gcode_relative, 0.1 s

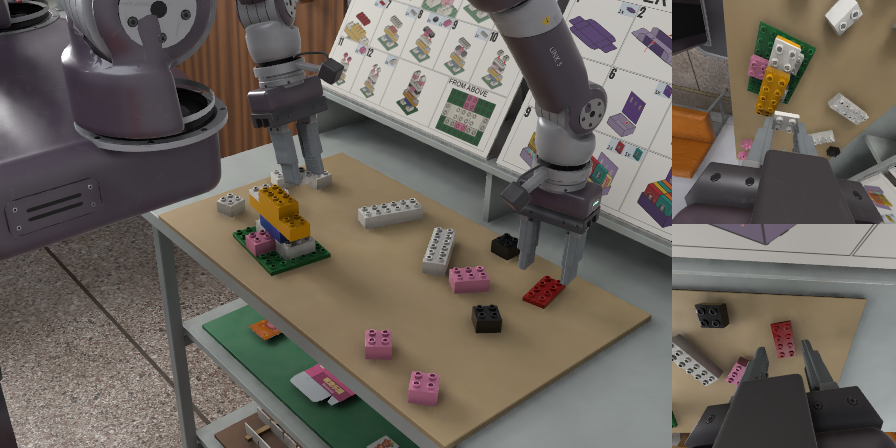R 552 -267 56, 0 0 -100, 23 -97 0, 48. L 377 30 134, 2 -29 -96, 100 7 0, 31. Base. Camera -222 -811 639, 53 68 -50, 79 -62 -1

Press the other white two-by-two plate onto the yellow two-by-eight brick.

T2 G91 G1 X-9.3 Y-7.9 Z-9.3 A-0.5 B-0.1 C-3.1 S0.0
